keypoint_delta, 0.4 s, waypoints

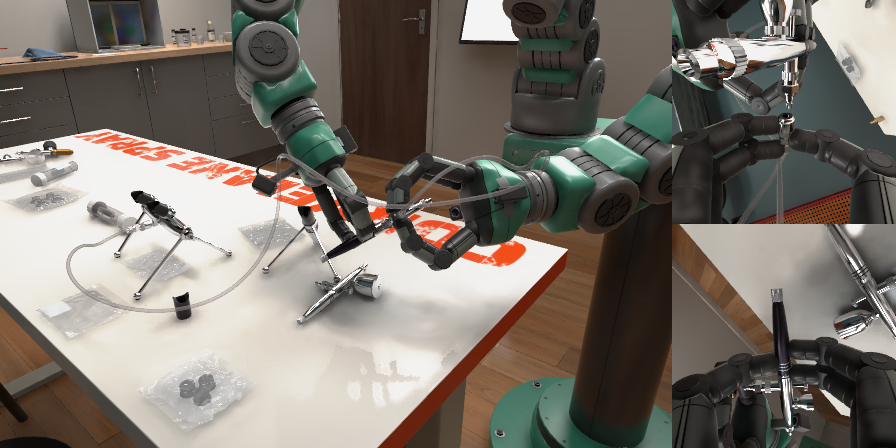R 28 249 515, 47 79 -40, -12 51 85, 6, tips 0 -12 128, 12 10 129, -12 11 130. L 50 197 471, -96 -1 -27, 14 84 -53, 3, tips 0 12 128, 12 -10 130, -12 -6 130. Camera 345, -1 40 92, 100 3 0

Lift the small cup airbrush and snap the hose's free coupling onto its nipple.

R500499501499502503500497495t500518488i500484491m500485491 L496504499499496504501504500t500483489i500517490m500515490
